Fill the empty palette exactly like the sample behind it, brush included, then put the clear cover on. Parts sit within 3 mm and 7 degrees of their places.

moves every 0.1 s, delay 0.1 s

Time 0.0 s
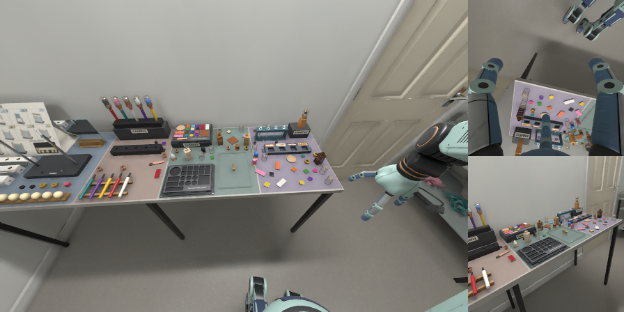C548 R613621308500600500402500520142t500418647i571541647m429541647e566514251

hold
B503501501
B511504505
B521508510
B532512515
B541515520
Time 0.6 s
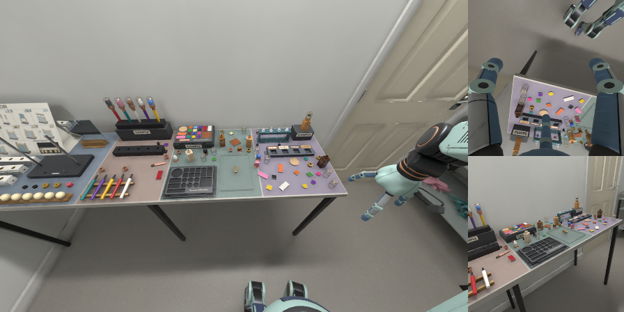C548 R613621308500600501402500520142t500418647i571541647m429541647e566514249

B548518523
B554520526
B558522528
B560523529
B561523529
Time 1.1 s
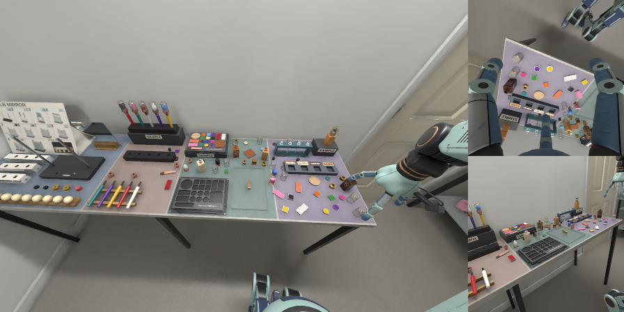C548 R613621308500600500402500520142t500418647i571541647m429541647e566514247

B559523529
B555521527
B549519524
B543516520
B534512516
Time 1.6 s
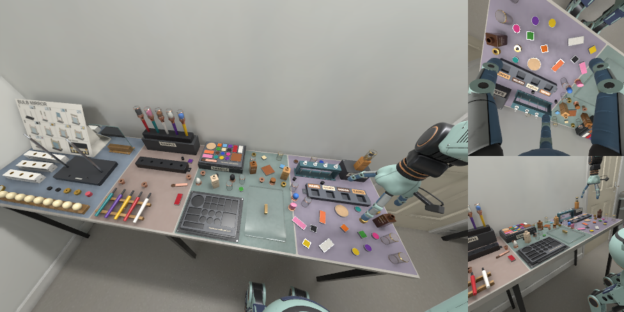C549 R613621308500600500402500520142t500418647i571541647m429541647e566513247

B525509512
B514505507
hold
hold
hold
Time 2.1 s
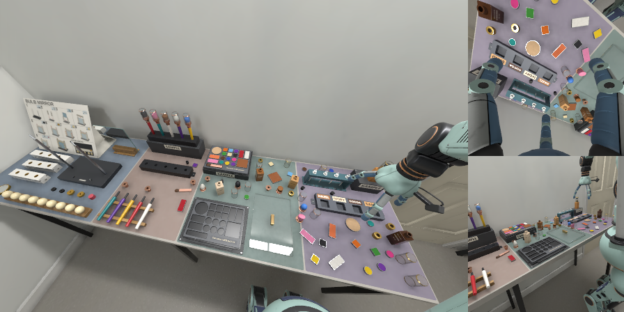C549 R613621308500600500402500520142t500418647i571541647m429541647e566514250

hold
hold
hold
hold
R507506498500507500500t500502500i498499500m502499500
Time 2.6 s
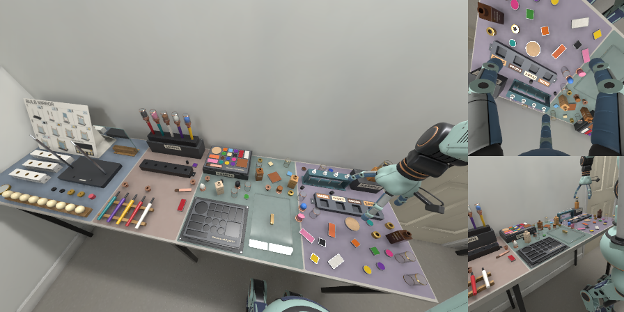C549 R613621308500600500402500520142t500418647i571541647m429541647e566514251

R514513498500514500500t500512500i490494500m510494500
R515516498500516500500i490494500m510494500
R514516498500517500500t500510499i491495499m509495499
R511516497500518500500t500507499i491495499m509495499
R510516498500518500500t500506500i490495500m510495500
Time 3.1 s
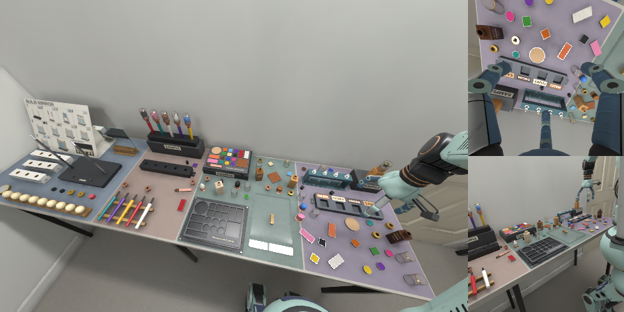C548 R620628307500600500411500545120t500431646i559534647m441534647e570516254

R509516498500518500500t500505500i489494500m511494500
R508516499500518500500t500506500i489494500m511494500
R506516499500518500500t500507500i490494500m510494500
R505515499500518499500t500508500i490494500m510494500
R505515499500518499500t500509500i490494500m510494500
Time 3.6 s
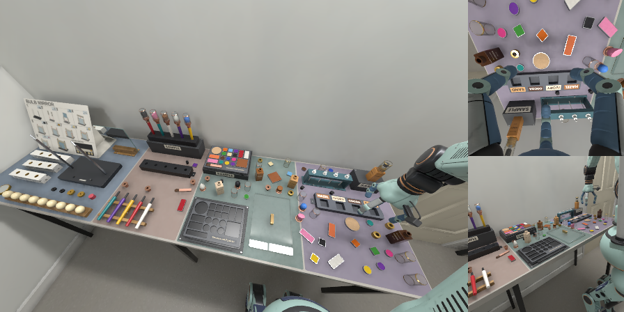C548 R624637306500600500432500573090t500442646i543525647m457525647e576519258

R505516499500517500500t500509500i496497500m504497500
R504516499500518500500t500509500i496497500m504497500
R504516499500518500500t500512500i497498500m503498500
R503516499500517500500t500503500i495497499m505497499
R502517500500518500500t500511498i483490495m517490495
